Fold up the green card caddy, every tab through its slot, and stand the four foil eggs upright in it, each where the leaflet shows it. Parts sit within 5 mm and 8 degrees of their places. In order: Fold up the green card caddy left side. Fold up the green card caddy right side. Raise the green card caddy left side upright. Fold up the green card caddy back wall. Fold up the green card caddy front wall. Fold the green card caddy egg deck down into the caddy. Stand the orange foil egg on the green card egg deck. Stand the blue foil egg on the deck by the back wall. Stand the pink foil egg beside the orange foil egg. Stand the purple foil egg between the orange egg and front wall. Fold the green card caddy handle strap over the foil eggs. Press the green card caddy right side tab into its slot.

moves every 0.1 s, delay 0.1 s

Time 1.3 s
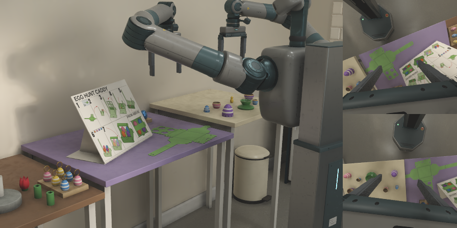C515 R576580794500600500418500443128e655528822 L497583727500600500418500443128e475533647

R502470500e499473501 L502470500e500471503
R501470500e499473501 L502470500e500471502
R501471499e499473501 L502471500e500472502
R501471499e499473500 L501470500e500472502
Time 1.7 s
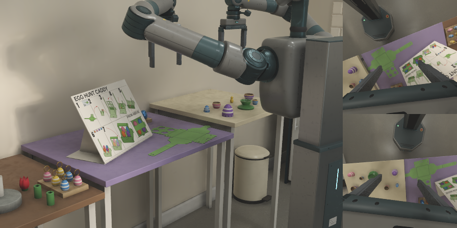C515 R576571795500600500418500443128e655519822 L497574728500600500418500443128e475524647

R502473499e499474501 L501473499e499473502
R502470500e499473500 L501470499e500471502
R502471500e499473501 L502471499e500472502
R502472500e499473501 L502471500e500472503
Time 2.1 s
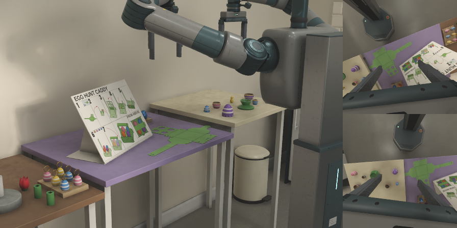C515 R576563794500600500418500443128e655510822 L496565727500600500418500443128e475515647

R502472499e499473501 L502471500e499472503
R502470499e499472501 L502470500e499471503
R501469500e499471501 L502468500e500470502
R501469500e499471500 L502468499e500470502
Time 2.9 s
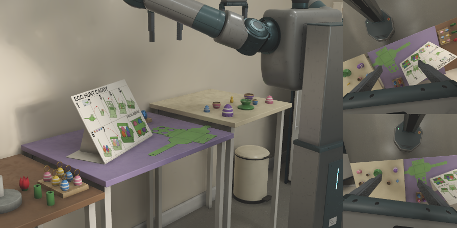C515 R576545794500600500418500443128e656492822 L497547727500600500418500443128e475497647

R502475500e499475502 L502475500e499472502
R502480500e499479502 L502480500e499477502
R502487500 L502486499
hold
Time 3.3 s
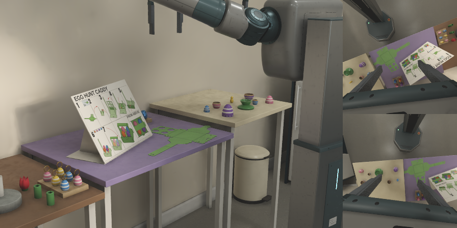C515 R576537794500600500418500443128e656484822 L497540728500600500418500443128e475488647

R501496500
hold
hold
hold
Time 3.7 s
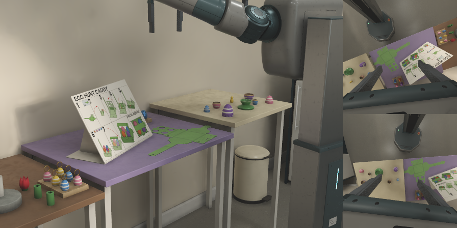C515 R576536795500600500418500443128e655482822 L496539727500600500418500443128e475486647

hold
L502499500
L501500502501500500500
L501502505502500500500
L500504508503500500500
L499506511504501501500
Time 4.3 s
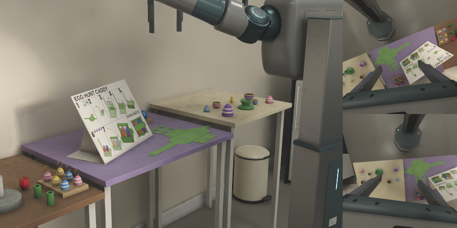C515 R576536795500600500418500443128e655482822 L496539728500600501418501443128e475487647

L497509515506501501500e499501503
L496511519507501501500
L495513522509501501500
L495514526510502501500
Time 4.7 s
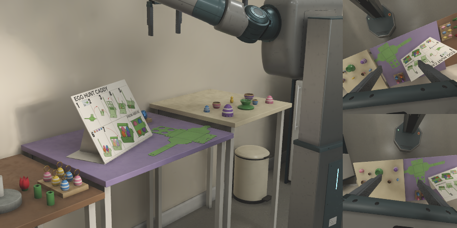C515 R576536794500600500418500443128e655482822 L495542733500600507417503444128e474487647

L494516529512503501500e497508502
L493516532513503501500e497508501
L491517535515503502500e497509500
L491517537516504503500e497509501
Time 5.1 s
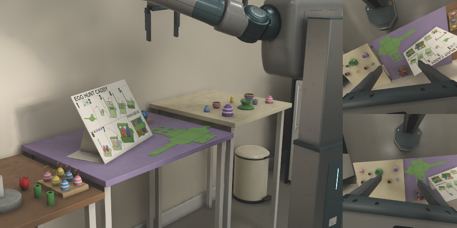C515 R576536795500600500418500443128e655482822 L492548742499598519416510447128e473490647

L491517539517505503500e496511501
L491516541518507504500e496512502
L491515542519508505500e496513501
L492515543520509506500e496513502
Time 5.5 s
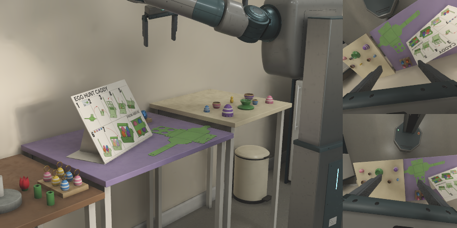C515 R576536794500600500418500443128e655482822 L489553755498593536413516454128e472493647

L493513543521510506500e496513500
L496511542522511506500e496514501
L499509541523513507500e496515500
L503507539524514508500e496516500
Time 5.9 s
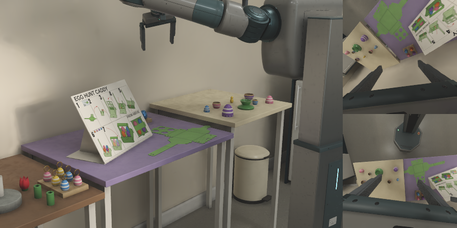C515 R576536795500600500418500443128e655482822 L486558768497583555407519467128e471497648

L508505536524516508500e496517500
L513502533525518508500e496518500
L519498531525520509500e496517500
L526491529527523512500e496517501
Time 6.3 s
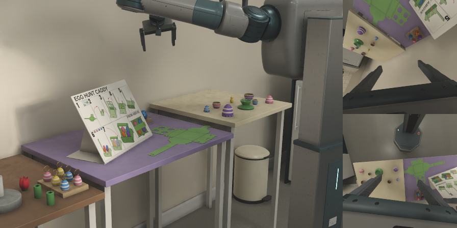C515 R576536794500600500418500443128e655482822 L488560779501569572403517485128e470501647

L536480528530527516500e497514505
L546468527532531521500e497510509
L556457523533534526500e498507514
L565452517533535529500e498504516
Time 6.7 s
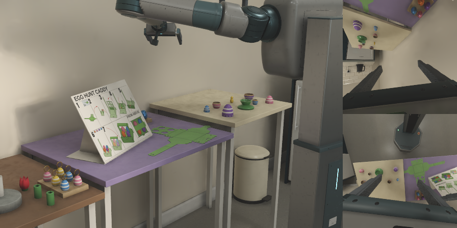C515 R576536794500600500418500443128e655482822 L498554789517543589402497520128e469506648

L572452509533537530500
L577458498533538530500
L581466487532540530500e499502520
L581476476531540531500e499504519
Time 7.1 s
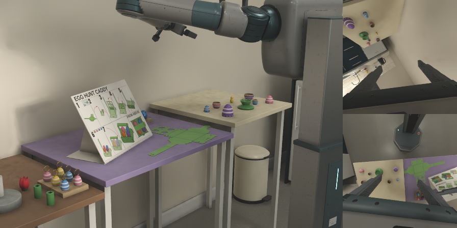C515 R576536795500600500418500443128e655482822 L520540792543520588424456547128e469506652

L580486467529541531500e499503520
L576498458527542531500e499503519
L570509451526542530500
L562519447524542530500e500503521
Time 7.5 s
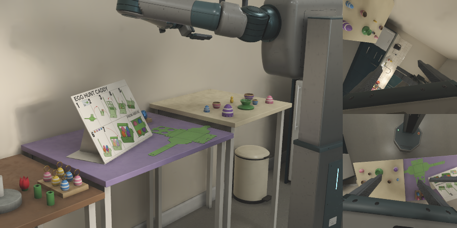C515 R576536794500600500418500443128e655482822 L544536782572515568468421552128e468506657

L552527445523541530500e501502523
L541533446522541531500e501500523
L529538448521539531500e502499523
L518541453520538531500e501500521
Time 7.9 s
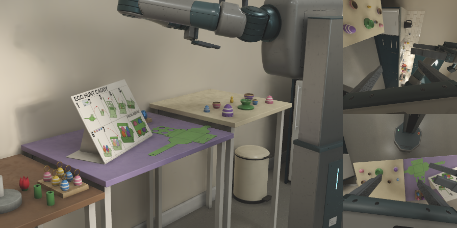C515 R576536795500600500418500443128e655482822 L560544766588528537516407532128e468507663

L507543458518536531500e502500522
L497543464517534531500e502500521
L488543470516532531500e503498521
L481541476515531530500e503499521
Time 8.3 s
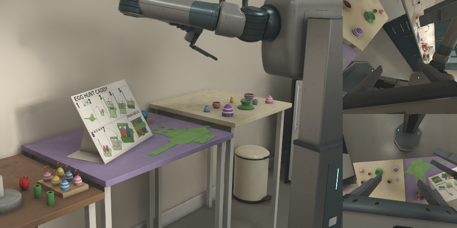C515 R576536795500600500418500443128e655482822 L562557753584553512553415500128e469507668

L475539482513529530500e503500521
L470535488512527529500e503500520
L466531493511525528500e503500519
L463527497510523527500e503499517
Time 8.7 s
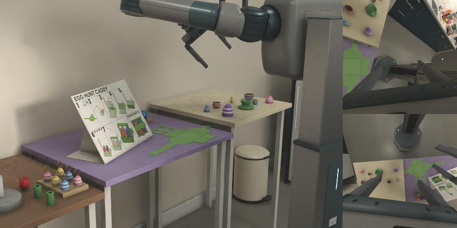C515 R576536795500600500418500443128e655482822 L554570747565576498572438469128e470507674

L462523501509521526500e503500517
L461519504508518525500e503500515
L462514507507516524500e503500515
L463510509506515522500e503501515
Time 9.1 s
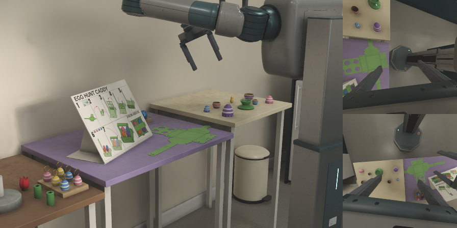C515 R576536795500600500418500443128e655482822 L542577747541591494576462447128e471506678

L466507510506513521500e503500514
L468504510505511519500e503499512
L471502510505510517500e503500511
L474500509504508515500e502499508
